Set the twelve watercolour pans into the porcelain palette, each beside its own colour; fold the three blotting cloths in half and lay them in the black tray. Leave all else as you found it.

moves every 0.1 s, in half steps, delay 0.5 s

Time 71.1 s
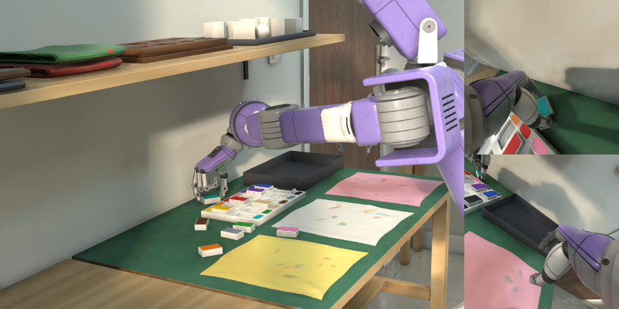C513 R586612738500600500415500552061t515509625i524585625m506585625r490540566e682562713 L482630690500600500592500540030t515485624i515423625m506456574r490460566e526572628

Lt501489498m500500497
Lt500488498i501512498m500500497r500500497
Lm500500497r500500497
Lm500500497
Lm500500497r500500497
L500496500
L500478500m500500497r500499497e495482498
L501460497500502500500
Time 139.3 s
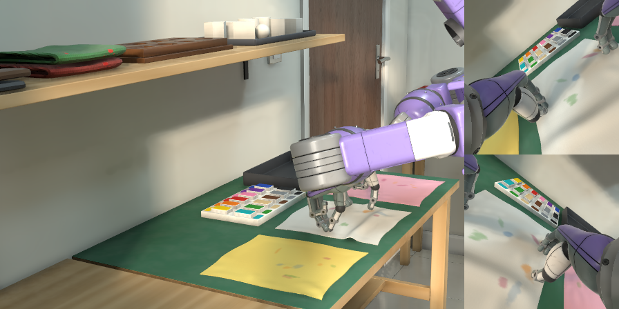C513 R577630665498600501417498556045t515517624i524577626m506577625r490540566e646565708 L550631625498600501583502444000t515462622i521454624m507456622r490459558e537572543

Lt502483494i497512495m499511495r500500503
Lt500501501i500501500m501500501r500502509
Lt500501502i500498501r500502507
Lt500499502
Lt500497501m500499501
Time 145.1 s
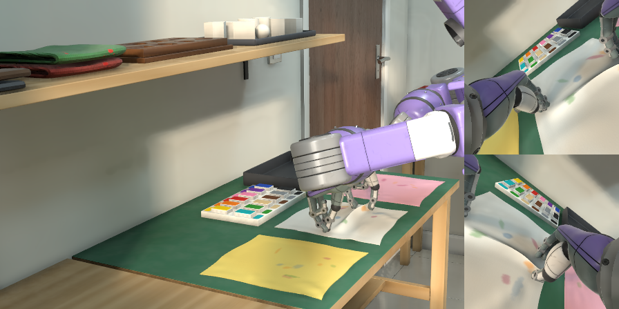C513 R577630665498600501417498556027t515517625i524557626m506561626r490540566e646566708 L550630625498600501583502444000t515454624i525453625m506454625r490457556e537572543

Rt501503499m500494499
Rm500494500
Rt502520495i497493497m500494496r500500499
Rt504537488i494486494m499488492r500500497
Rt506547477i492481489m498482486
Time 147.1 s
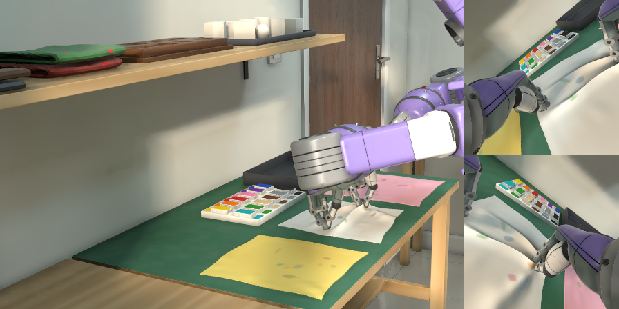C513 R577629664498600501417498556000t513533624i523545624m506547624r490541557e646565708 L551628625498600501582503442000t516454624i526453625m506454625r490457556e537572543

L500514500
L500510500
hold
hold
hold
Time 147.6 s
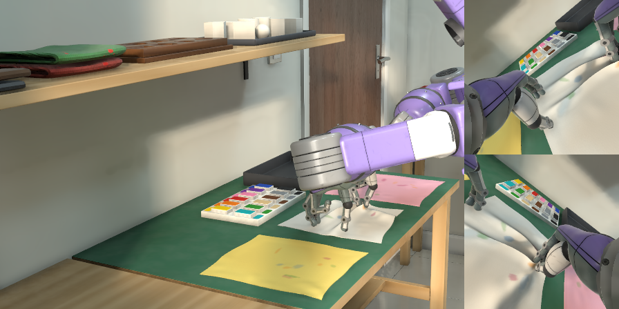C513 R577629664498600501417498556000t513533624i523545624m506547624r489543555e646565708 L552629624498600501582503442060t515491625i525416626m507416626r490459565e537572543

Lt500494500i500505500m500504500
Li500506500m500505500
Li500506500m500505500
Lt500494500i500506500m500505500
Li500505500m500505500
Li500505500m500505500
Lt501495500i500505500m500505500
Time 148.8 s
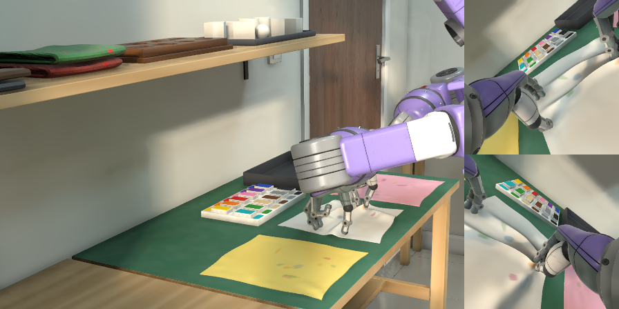C513 R577629664498600501417498556000t513533624i523545624m506547624r489543555e646565708 L552630624498600501582502442051t514489624i524424625m506423626r490459566e537573543

Lt500494500i500504500m500506500
Lt501494500i500504501m500506500
Lt501493500i500504501m500506500
Li500505500m500506500
Lt500493500i500507500m501506500
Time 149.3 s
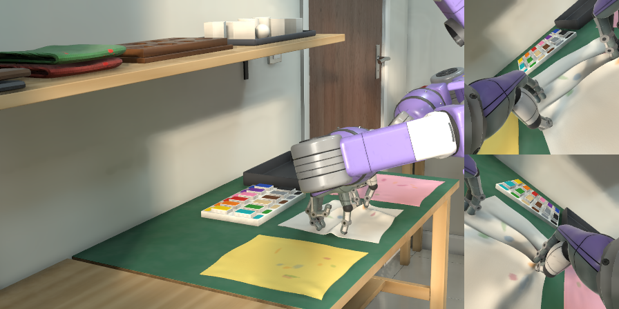C513 R577629664498600501417498556000t513533624i523545624m506547624r489543555e646565708 L552630624498600501582502442042t515487624i524430625m506430626r490459566e537573543

Lt500492500i500507500m501506500
Lt500491500i500506500m500506500
Lt500496499i500507499m500506499
Li500507499m500506499
Li500506500m500506500
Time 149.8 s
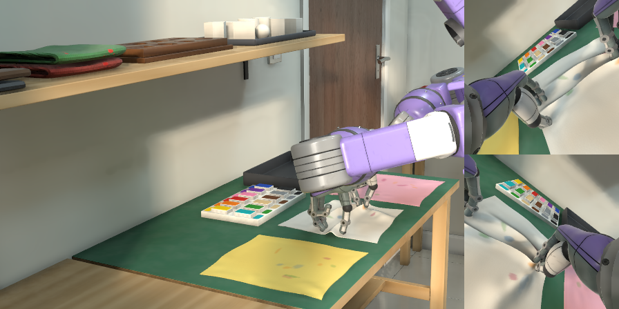C513 R577629664498600501417498556000t513533624i523545624m506547624r489543555e646565708 L552630624498600501582502442030t515484625i524438626m506440626r490459566e537573543

Li500505500m500505500
Li500505499m500505500
Lt501488499i499505498m499504498
Lt502477495i497509496m499508495r500500498
Lt503468491i496511495m498512493r500500497
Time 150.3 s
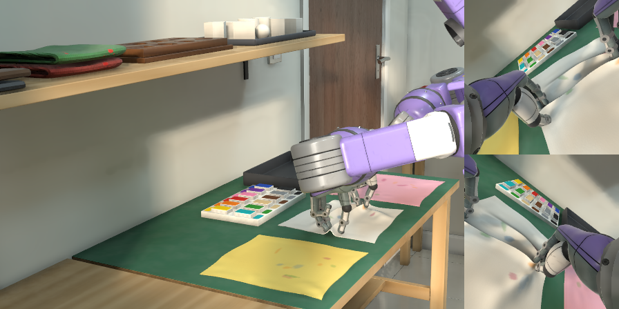C513 R577629664498600501417498556000t513533624i523545624m506547624r489543555e646565708 L552630624498600501582502442018t514481624i524447625m507448625r490459566e537573543

Lt503474491i496511495m498511494
Lt503476492i496511495r500500497
Lt503475491i496511495r500500497
Lt503473490
Lr500500497
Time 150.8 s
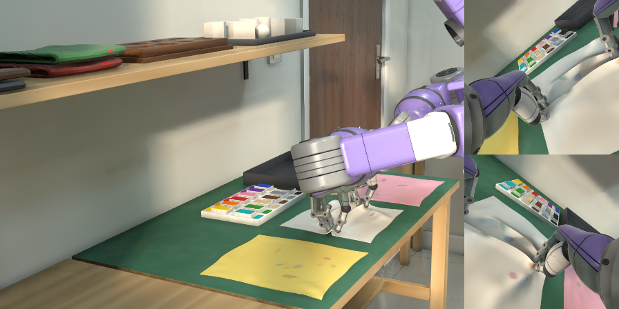C513 R577629664498600501417498556000t513533624i523545624m506547624r489543555e646565708 L552630624498600501582503442000t515470623i523455624m506456623r490459565e537573543

hold
R499500503 L500498500t503473490r500499497
R501494502 L498492501
R503484501 L498482501r500499498
R504474500 L497474499502498499500r500499499
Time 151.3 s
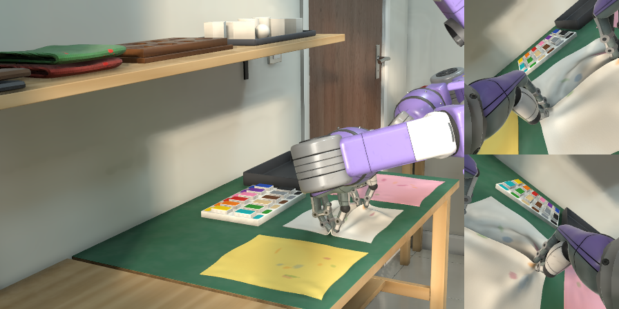C513 R577629664498600501417498556000t513533624i523545624m506547624r489543555e646565708 L552630624498600501582503442000t515469623i523455624m506456624r490459560e537573543

R504470500501500502500 L499468498r500499499
R506468500 L499466498501498502500r500499499e496476500
R504470498503500501500 L497468499
R504476500 L497476499
R503486501 L499484498
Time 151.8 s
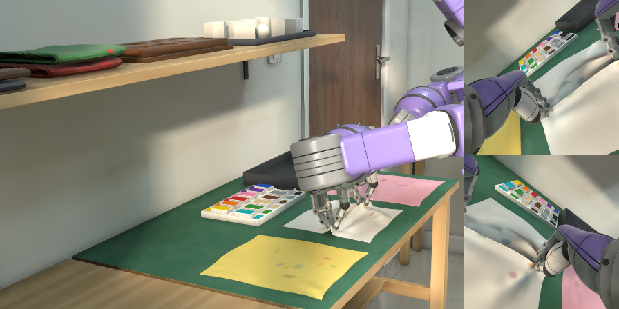C513 R577627664498600501417498556000t513533624i523545624m506547624r489543555e646565708 L552628624498600501582503442000t515468624i523455624m506456624r490458557e537572543

L499492498
R500498500
hold
hold
hold
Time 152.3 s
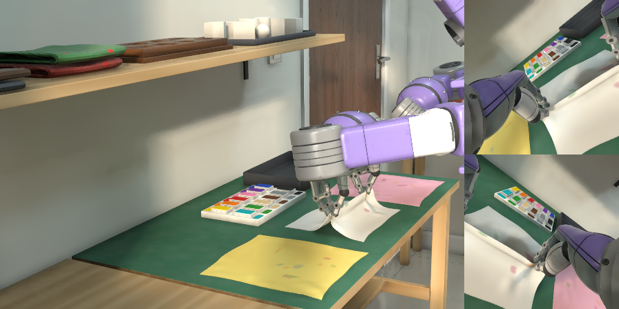C513 R578620664497600502417497556000t513534624i523545624m506547624r489543555e647561708 L552620624497600502582504444000t515468624i523455624m506456624r490457556e536567543

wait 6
R499492503501500502500 L496490502501500502500
R496480506502500506500 L493480503503500503500
R492468508505500507500 L489468505505500507500
R489462509505500507500 L487462505506500508500
R487456510506500508500 L486456508506500510500
R488456512506500508500 L484456509506500508500
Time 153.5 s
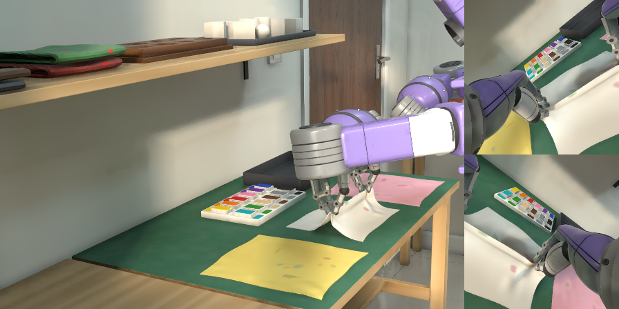C513 R578620664497600502417497556000t513534624i523545624m506547624r489543555e647560708 L552620624497600502582504444000t515468624i523455624m506456624r490457556e536567543

R486458512506500508500 L482458510504500509500
R484460513508500508500e502476499 L480460510504500509500e499476503
R482460514508500510500e501476502 L479460513506500510500e499476498
R480460515506500510500 L478460514506500510500
R479460517506500508500 L476462514506500508500
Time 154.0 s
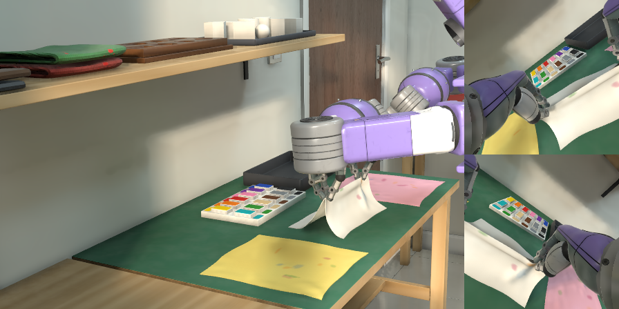C513 R575610666491599506418489556000t513534624i523545624m506547624r489543555e648557708 L549610626491599507582512444000t515468624i523455624m506456624r490457556e536564542

R481464517506500508500 L478464514506500508500
R484472513505500507500 L480470510505500507500
R489478509504502505500 L486478508502500506500
R493488505 L493490503502500504500
R497496503501500502500
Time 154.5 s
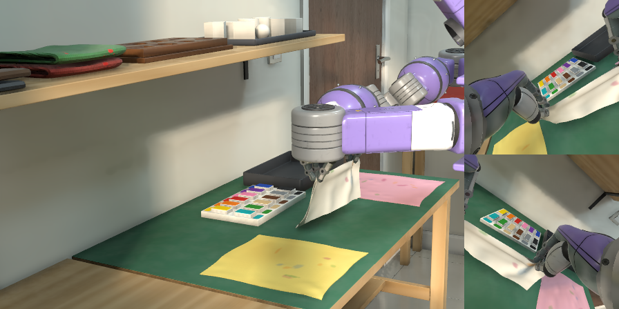C513 R571600669483598511419479555000t513534624i523545624m506547624r489543555e648552708 L544600629483598512581521445000t515468624i523455624m506456624r490457556e536559543

L497500499
hold
hold
hold
hold
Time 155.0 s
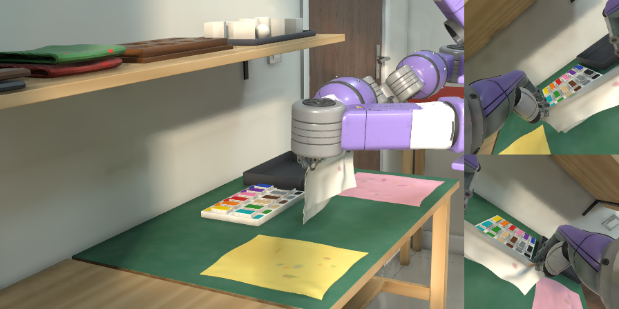C513 R567594672479597514420475555000t514534624i523545624m506547624r489543555e648549708 L540594632479597515580526446000t515468624i523455624m506456624r490457556e536557543

hold
hold
hold
hold
hold
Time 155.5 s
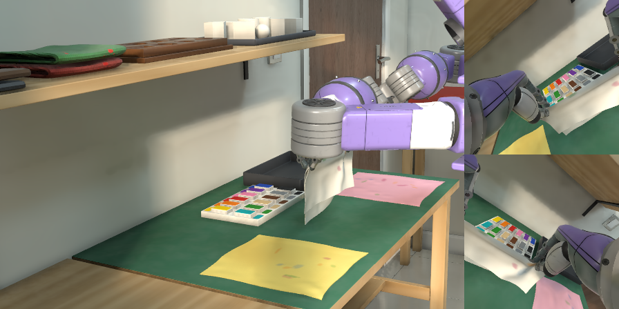C513 R567594672478597514420474554000t513534624i523545624m506547624r489543555e649549708 L540594632479597515580526446000t515468624i523455624m506456624r490457556e536557543

hold
hold
hold
hold
hold
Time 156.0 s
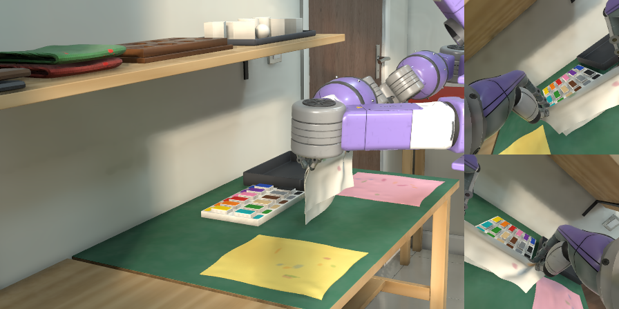C513 R567594672478597514420474554000t513534624i523545624m506547624r489543555e649549708 L540594632479597515580526446000t515468624i523455624m506456624r490457556e536557543

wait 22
Rm497480487
hold
hold
hold
hold
hold
hold
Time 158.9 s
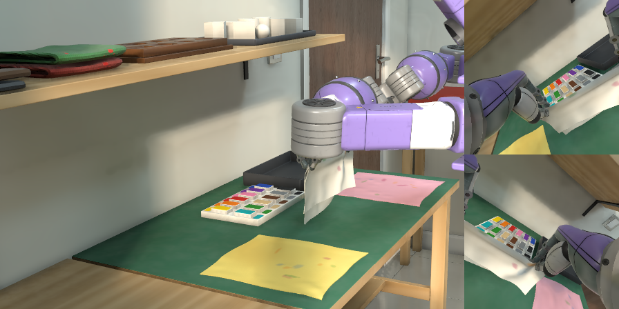C513 R567594672478597514420474554000t513534624i523545624m506547625r489543555e649549708 L540594632479597515580526446000t515468624i523455624m506456624r490457556e536557543

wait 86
B500499500
B501495500
B502490500
B503486500
B504481501
B505477501
B506473501
B507471501
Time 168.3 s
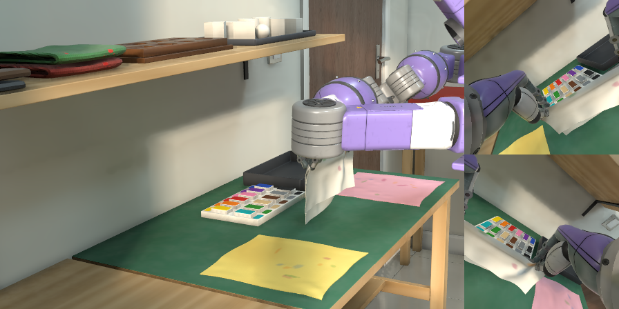C513 R568594673478597514420474554000t513534624i523545624m506547625r489543555e649549709 L540594632479597515580526446000t515468624i523455624m506456624r490457556e536557543

B508468501
B508465501
B508462501
B508461501
B509460501
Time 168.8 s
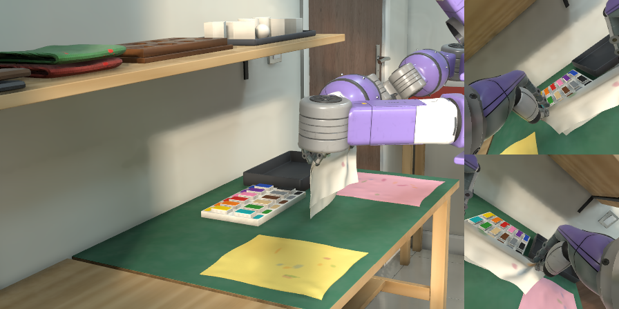C513 R572594683478597514420474554000t513534624i523545624m506547625r489543555e652549718 L545594643479597515580526446000t515468624i523455624m506456624r490457556e540557553

B509460501
B509460501
B509461501
B508463501
B508465501
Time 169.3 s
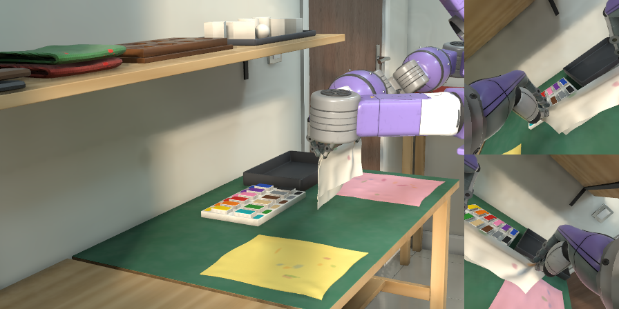C513 R579594701478597514420474554000t513534624i523545624m506547625r489543555e659549736 L551594660478597515580526446000t515468624i523455624m506456624r490457556e547557570

B507466501
L500500500 B507470501
B506473500
B505477500
B504481501
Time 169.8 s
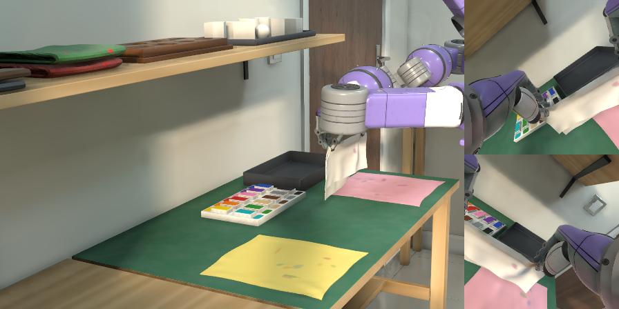C513 R586594720478597514420474554000t513534624i523545624m506547625r489543555e666549755 L559594679478597515580526446000t515468624i523455624m506456624r490457556e555557589

B503485501
B502489500
B502494500
hold
hold
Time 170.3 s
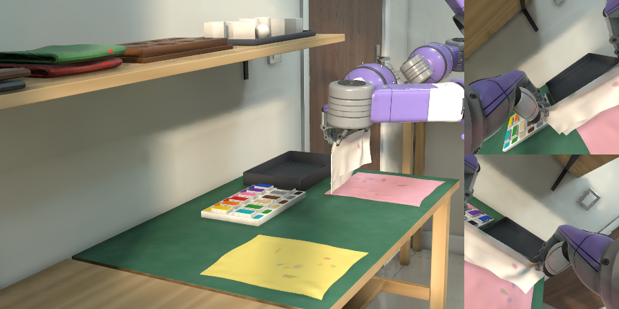C513 R591594733478597514420474553000t513534624i523545624m506547625r489543555e671549770 L564594693478597514580526447000t515468624i523455624m506456624r490457556e560557603

hold
hold
hold
hold
hold
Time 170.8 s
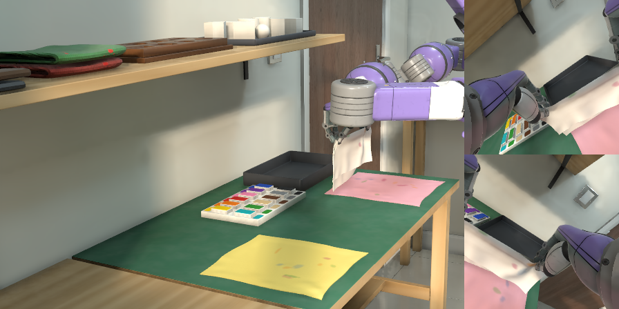C513 R592594737478597514419474553000t513534624i523545624m506547625r489543555e673549774 L565594696478597514581526447000t515468624i523455624m506456624r490457556e562557608

R500500500 L500500500
hold
hold
Rt508543477
hold
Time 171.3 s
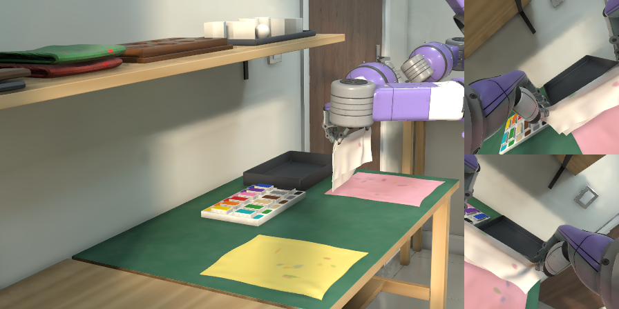C513 R592594737478597514419474553000t513534624i523545624m506547625r489543555e673549774 L565594696478597515581526447000t515468624i523455624m506456624r490457556e562557608

hold
Rt508543476
hold
hold
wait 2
Rm497479485
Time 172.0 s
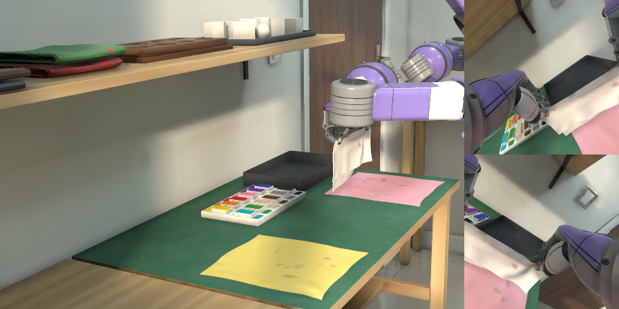C513 R592594737478597514419474553000t513535624i523545624m506548625r489543555e672549774 L565594696478597514581526447000t515468624i523455624m506456624r490457556e562557608

hold
hold
hold
hold
hold
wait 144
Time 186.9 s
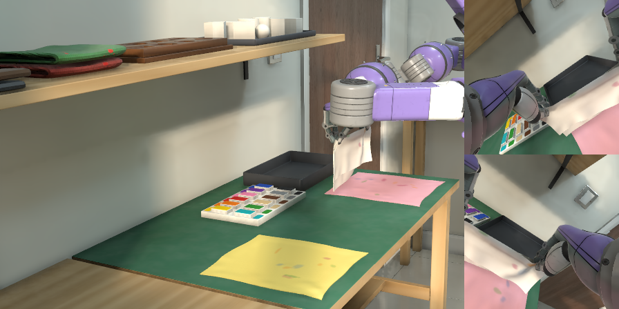C513 R592594737478597514419474553000t513535624i523545624m506548626r489543555e672549774 L565594696478597514581526447000t515468624i523455624m506456624r490457556e562557608

hold
hold
hold
hold
hold
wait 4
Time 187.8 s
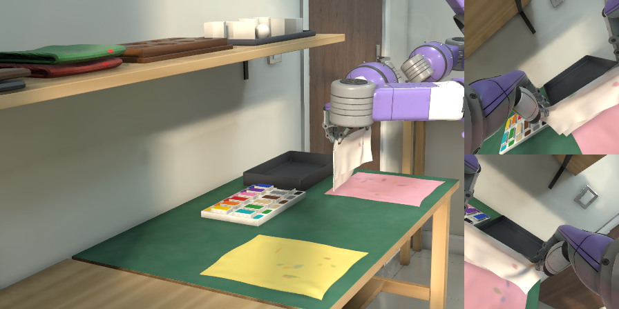C513 R592594737478597514419474553000t513535624i523545624m506548626r489543555e672549774 L565594696478597514581526447000t515468624i523455624m506456624r490457556e562557608

hold
hold
hold
hold
hold
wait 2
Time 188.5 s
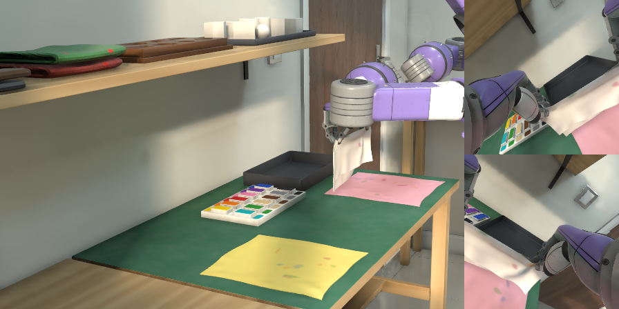C513 R592594737478597514419474553000t513535624i523545624m506548626r489543555e672549774 L565594696478597514581526447000t515468624i523455624m506456624r490457556e562557608

hold
hold
hold
hold
hold
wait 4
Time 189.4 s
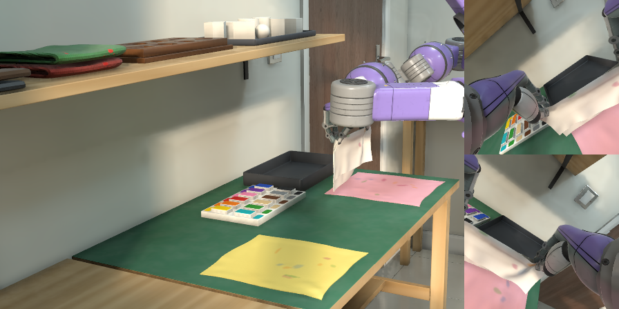C513 R592594737478597514419474553000t513535624i523545624m506548626r489543555e672549774 L565594696478597514581526447000t515468624i523455624m506456624r490457556e562557608

hold
hold
hold
hold
hold
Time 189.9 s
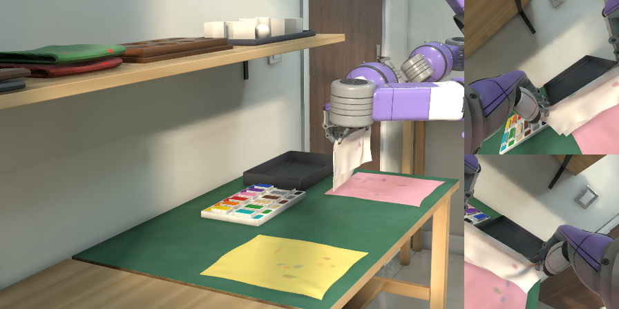C513 R592594737478597514419474553000t513535624i523545624m506548625r489543555e672549774 L565594696478597514581526447000t515468624i523455624m506456624r490457556e562557608

hold
hold
hold
hold
hold
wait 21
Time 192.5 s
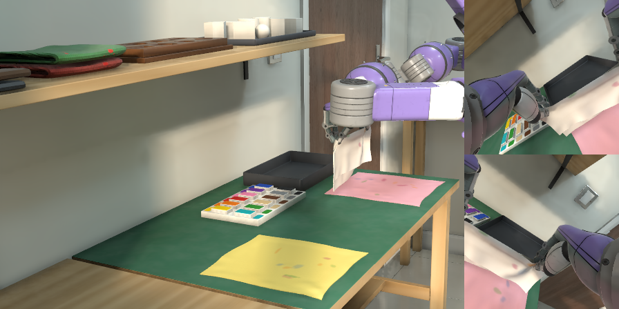C513 R592594737478597514419474553000t513535624i523545624m506548625r489543555e672549774 L565594696478597514581526447000t515468624i523455624m506456624r490457556e562557608

hold
R493494514504500505500 L492494512502500506500
R484488528506498510500 L484486524506498510500
R475482543511498515500 L476480540511496515500
R468478552511496517500 L469476550512496519500
R460476555512496519500 L463476552512498519500
R454480556512498519500 L456480551510498520500e499498533
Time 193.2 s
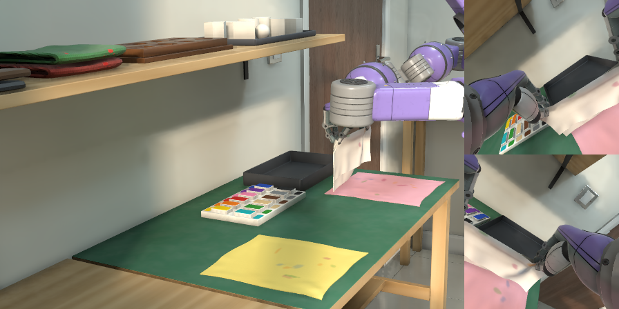C513 R592594737478597514419474553000t513535624i523545624m506548625r489543555e672549774 L565594697478596515580526447000t515468624i523455624m506456624r490457556e562557608

R447488550508498514500 L447488546507498512500e500498526
R443494545 L444494538505498507500e500496515
R450496536503500503500 L450498531e499500509
R464500523 L463500522502500504500
R481502512 L480500510
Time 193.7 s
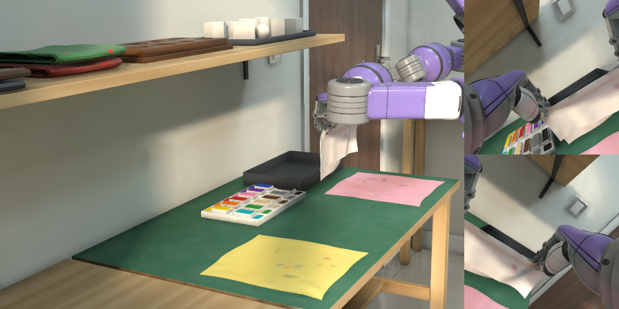C513 R583588749465591522423458548000t513535624i523545624m506548625r489543555e677551775 L557588708465591522577542452000t515468624i523455624m506456624r490457556e561557615

hold
hold
hold
hold
hold
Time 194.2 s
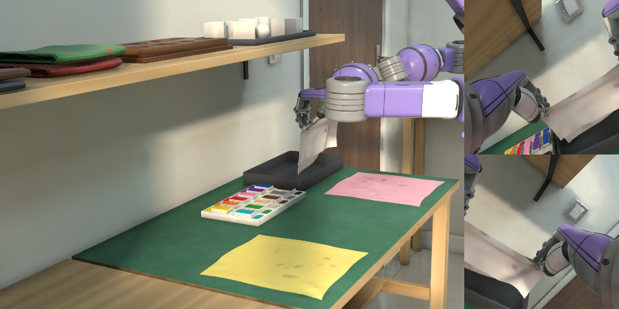C513 R571587757461589525425454547000t513535624i523545624m506548626r489543555e674552775 L546587716460588524575547454000t515468624i523455624m506456624r490457556e561557620

hold
hold
hold
hold
hold
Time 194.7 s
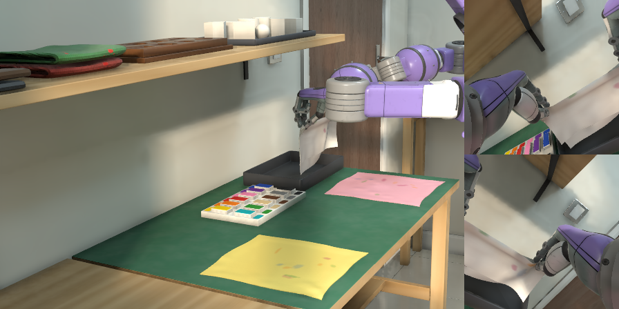C513 R571587757460588525425453546000t513535624i523545624m506548625r489543555e673552775 L546587717460588525575547454000t515468624i523455624m506456624r490457556e561557620

hold
hold
hold
hold
hold
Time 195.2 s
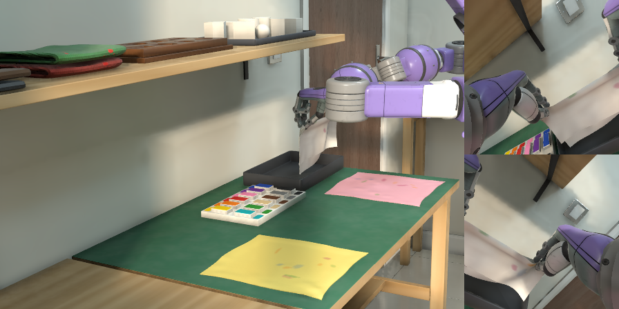C513 R571587757460588525425453546000t513535624i523545624m506548626r489543555e673552775 L546587717460588525575547454000t515468624i523455624m506456624r490457556e561557620

hold
hold
hold
hold
hold
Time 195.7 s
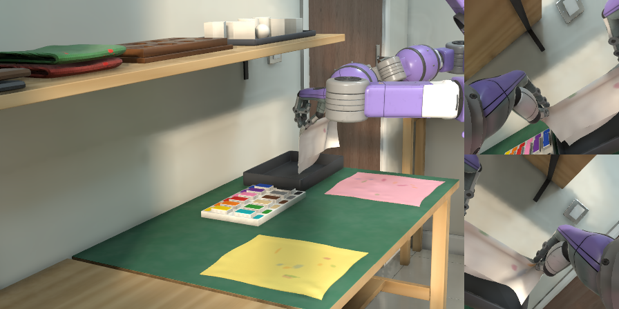C513 R571587757460588525425453546000t513535624i523545624m506548626r489543555e673552775 L546587717460588525575547454000t515468624i523455624m506456624r490457556e561557620

hold
hold
hold
hold
hold
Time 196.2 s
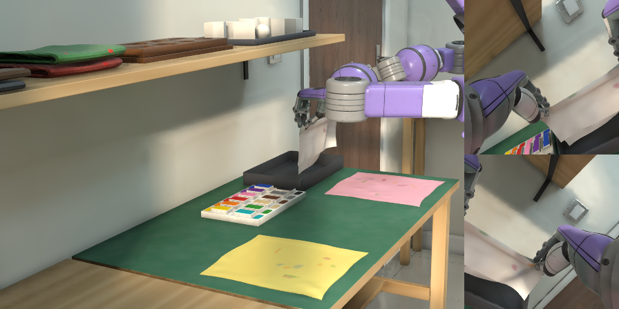C513 R571587757460588525425453546000t513535624i523545624m506548626r489543555e673552775 L546587717460588525575547454000t515468624i523455624m506456624r490457556e561557620

hold
hold
hold
hold
hold
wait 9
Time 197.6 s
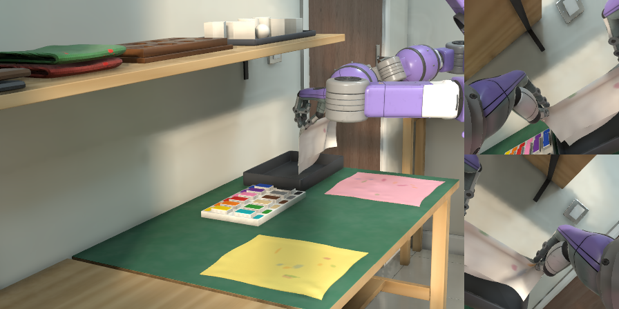C513 R571587757460588525425453546000t513535624i523545624m506548626r489543555e673552775 L546587717460588525575547454000t515468624i523455624m506456624r490457556e561557620

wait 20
R499512503 L497514499
R498526505499500498500 L496526502499500498500
R494542507 L491542504497500497500
R489550509497500497500 L487548505497500497500
R482552514496500495500 L479552511496500495500
R475546517497500493500 L472548516497500493500e501512513
R470544521497500493500e475506491 L466544518495500493500e500512511
R466542523495500493500 L465540519495500493500e502512514
R464540523495500493500 L463540520495500493500e502514514
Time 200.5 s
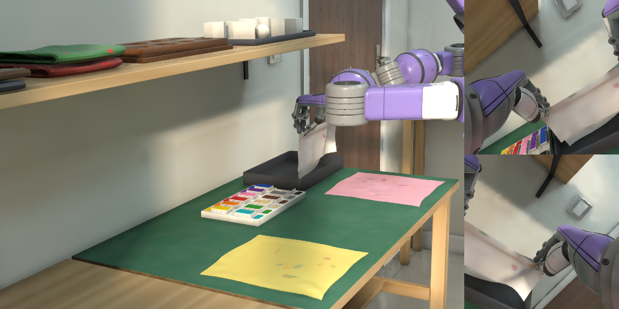C513 R570593758461589524424454547000t513535624i523545624m506548626r489543555e673554775 L545593717461589524576545453000t515468624i523455624m506456624r490457556e561559621

R464540523497500493500 L463540520495500493500e502512521
R465540525497500493500 L462540522497500493500
R465538525495500493500 L463538522497500493500
R464540523495500493500 L463540520495500493500
R464540523497500493500 L461540521496500495500
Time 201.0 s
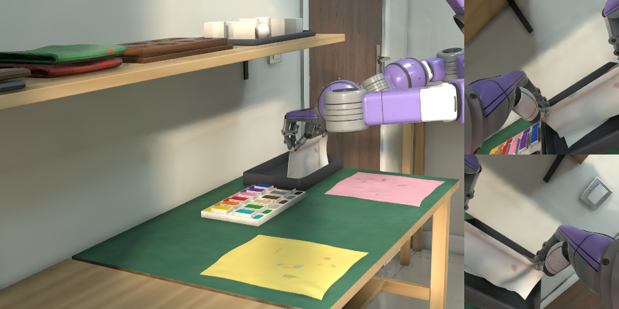C513 R563604762466592520422461549000t513535624i523545624m506548626r489543555e667557773 L538604722467592520579539452000t515468624i523455624m506456624r490457556e562563624

R464540523497500493500 L461540521496500495500
R462540524497500493500 L463540522495502493500
R464538523496500495500 L463538520497500493500
R464536523496500495500 L463538520498500494500e510508539
R472532520498500494500 L470532517497500497500
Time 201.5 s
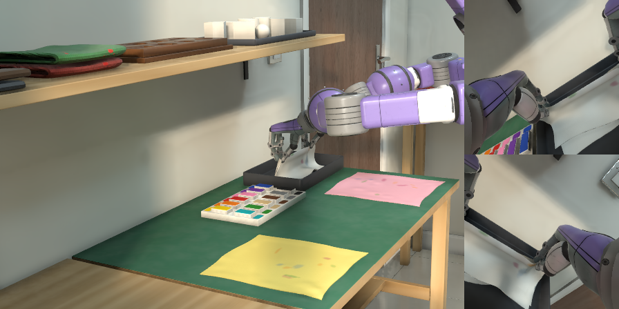C513 R554614768472595516420468550000t513535624i523545624m506548625r489543555e659561770 L529614727473595517581532451000t515468624i523455624m506456624r490457556e563567630

R480522515 L479520511497500497500
R490512508 L489512505
R498506505500500500500
L497502499
hold
